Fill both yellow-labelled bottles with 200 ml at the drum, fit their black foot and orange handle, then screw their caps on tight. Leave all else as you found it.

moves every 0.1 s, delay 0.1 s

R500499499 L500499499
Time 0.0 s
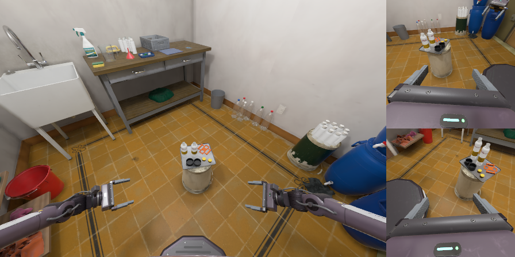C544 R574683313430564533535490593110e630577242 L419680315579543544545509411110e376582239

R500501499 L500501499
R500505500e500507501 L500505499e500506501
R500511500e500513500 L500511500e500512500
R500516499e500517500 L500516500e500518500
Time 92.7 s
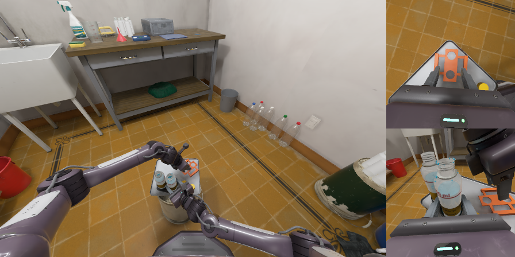C544 R472674323438539568574500567049e583623252 L492677350534589529565500424051e411597284

hold
hold
hold
hold
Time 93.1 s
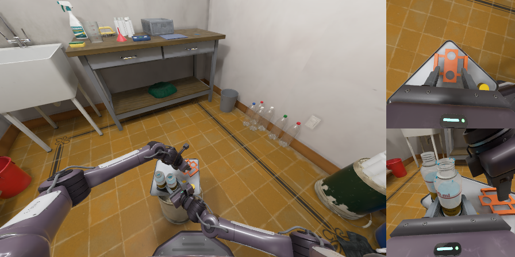C544 R472674323438539568574500567049e583623253 L492677351534589530565500424051e411597284

hold
L504507502500499500500
L507514505
L509519506
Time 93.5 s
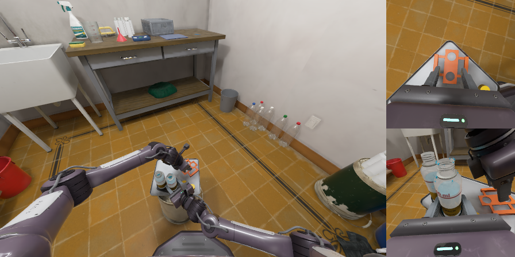C544 R472674323438539568574500567049e583623253 L493680351534589530566500424051e412597285

L509521507
L507516505
L504509502
L501504501
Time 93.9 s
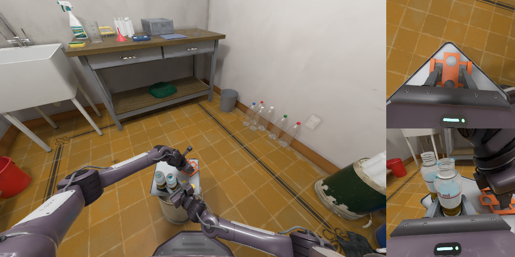C544 R472674323438539568574500567049e583623252 L497687354534589530566500424051e419600286

L500501500500499500500
L500500500500499500485
hold
hold
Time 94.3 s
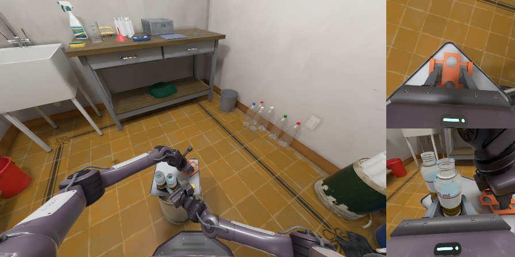C544 R472674323438539568574500567049e583623253 L497688355534589530566500425051e420600286

hold
hold
hold
L500500499500500500494
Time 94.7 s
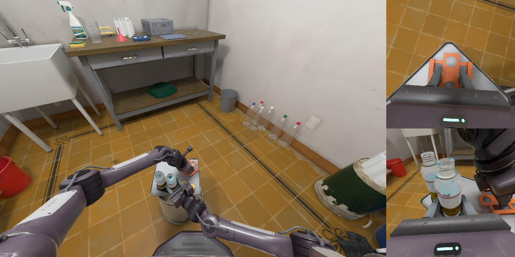C544 R472674323438539568574500567049e583623253 L497688355534589530566500425041e420601286

hold
hold
hold
L500495500
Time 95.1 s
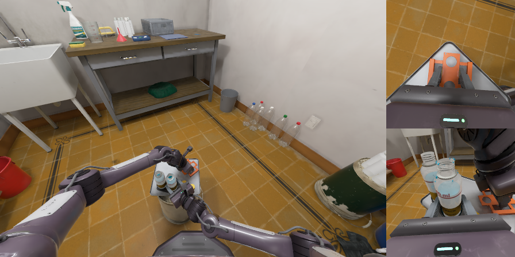C544 R472674323438539568574500567049e583623253 L497688354534589530566500425041e420601286

L500488500501501500500
L501476500501503500500
L501467499501507501500
L501458499503511502500
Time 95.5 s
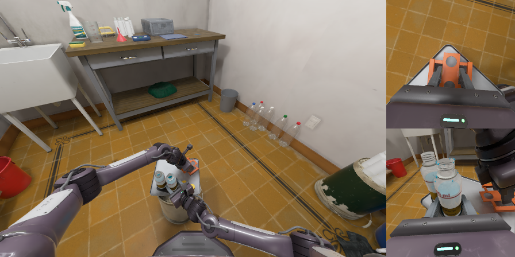C544 R472674323438539568574500567049e583623253 L497681354535589530563501423041e418599287

L500453499504514503500
L501451499504516503500
L501450499503517502500
L496452494503517502500
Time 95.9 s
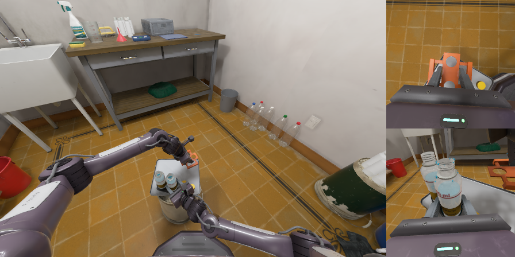C544 R472674323438539568574500567049e583623253 L497661354537589527545508411041e413590290

L491456488504517502500
L481468479505516501500
L472481470505516501500
L468491465504516500500
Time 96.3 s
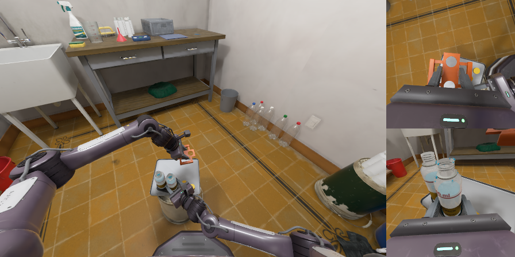C544 R472674323438539568574500567049e583623252 L491644347541588523521516403041e404581289

L468497464504517500500
L468499463504517500500
L468500463504516500500
L471504468504514500500
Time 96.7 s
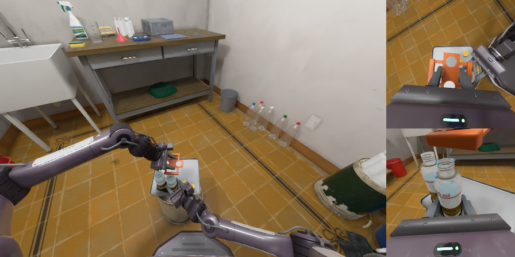C544 R472674323438539568574500567049e583623253 L477643331546587518496522403041e388577275

L477507474503511500500
L487510485501506500500
L496511494500502500500
L500507499
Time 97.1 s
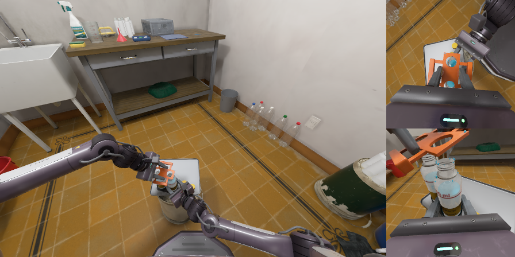C544 R472674323438539568574500567049e583623253 L468646322549586515483526405041e380574263

hold
hold
hold
hold
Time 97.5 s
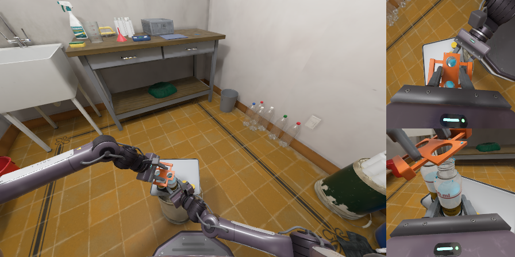C544 R472674323438539568574500567049e583623253 L468648322549586514483526405041e380574263

L501500499500501499500
R501500499 L501501499500502499500
L500504499
L500506499
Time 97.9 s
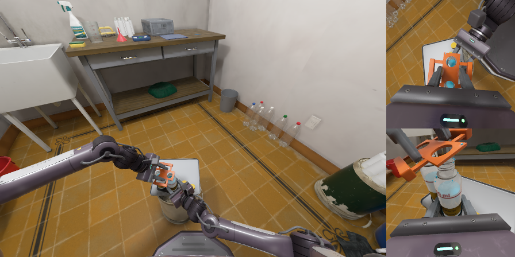C544 R472674323438539568574500567049e583623253 L468648322550586514481526405041e380574263

L501505500
L501504500
L501502501
L501500503498500500500
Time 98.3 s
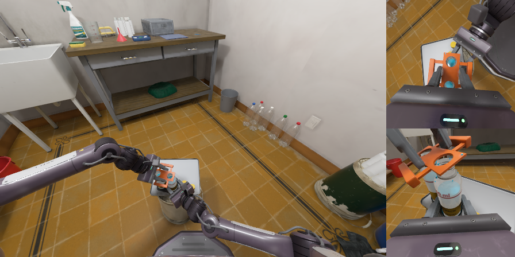C544 R472674323438539568574500567049e583623253 L468651322550586513481526405041e381575263

L501499504495500501500
R501500500 L501500503492500502500
L501501501489500503500
L501501500489500503500
